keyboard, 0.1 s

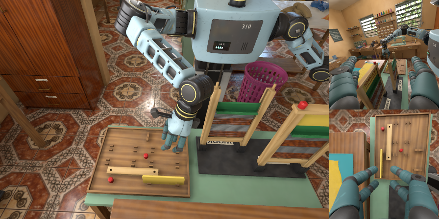R 20 525 351, -28 96 -7, 1 8 100, 25, tips 18 -21 131, 19 21 131, -19 21 131, -19 -21 131. L 598 261 549, -95 7 -31, -29 22 93, 112, tips 19 66 131, 19 -66 131, -19 -66 131, -19 66 131. Base. Camera 1556, 1 73 69, 100 -1 0

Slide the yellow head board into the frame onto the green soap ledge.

R> a4 f22 s5 i1
